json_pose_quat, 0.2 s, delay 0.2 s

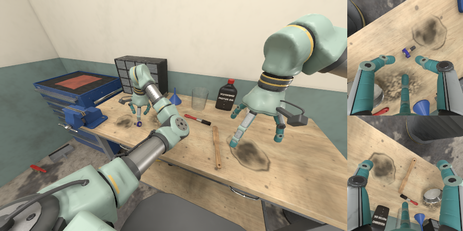R 444 -83 1132, 0 0 -100, 0 100 0, 142, tips 0 -82 147, 71 41 147, -71 41 147. L 522 418 1003, 0 24 -97, -1 97 24, 51, tips 0 34 146, 29 -17 146, -29 -17 146. Camera 107 33 1396, 74 31 -60, 38 -92 0
{"right": {"position": [0.444, -0.083, 1.132], "rotation": [0.001, 0.000, -1.000, 0.000], "gripper": 0.142, "thumb": [0.000, -0.082, 0.147], "index": [0.071, 0.041, 0.147], "middle": [-0.071, 0.041, 0.147]}, "left": {"position": [0.522, 0.418, 1.003], "rotation": [0.003, -0.004, 0.992, 0.123], "gripper": 0.051, "thumb": [0.000, 0.034, 0.146], "index": [0.029, -0.017, 0.146], "middle": [-0.029, -0.017, 0.146]}}

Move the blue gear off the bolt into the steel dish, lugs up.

{"right": {"position": [0.445, -0.086, 1.132]}, "left": {"position": [0.523, 0.417, 0.999], "rotation": [0.004, 0.026, 0.992, 0.121]}}
